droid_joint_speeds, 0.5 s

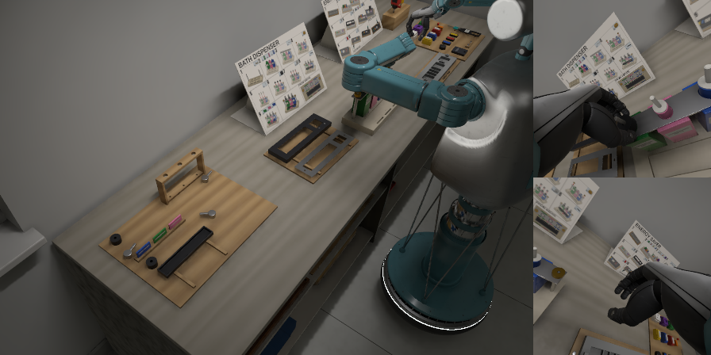R joints 114 37 -105 89 -103 58 -133, 618 -168 243, -1 0 -100, 98 20 -1, 28, tips 15 25 124, 24 68 126, 7 68 125. L joints 95 27 -93 105 53 -102 114, 528 141 160, 0 0 -100, -78 -62 0, 28, tips 15 -25 125, 24 -68 125, 6 -68 126. Torso joints 293. Base. Camera -560 1183 1139, 61 -34 -72, -48 -87 1

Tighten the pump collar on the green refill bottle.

[0.01, 0.00, 0.00, 0.00, 0.00, 0.00, 0.00, 0.71, 0.000, 0.000, 0.000, 0.000, 0.000, 0.000, 0.000, 0.000, 0.000, 0.09, 0.58, -0.12, 0.28, 0.07, 1.31, -1.72, 0.90, 0.005, -0.051, -0.021, -0.004, 0.022, -0.007, -0.001, 0.021, -0.010, -0.002, 0.000, 0.000, 0.000]
